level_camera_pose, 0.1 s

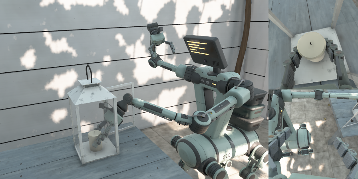R 178 237 1444, 23 68 -70, -97 17 -16, 116. L -201 536 959, -66 68 -31, -42 0 91, 58. Camera 1340, -1 30 95, 100 3 0
R544559611523568430403517484116 L450634490434568469458500591058

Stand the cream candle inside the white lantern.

L450634490434568469458500591073
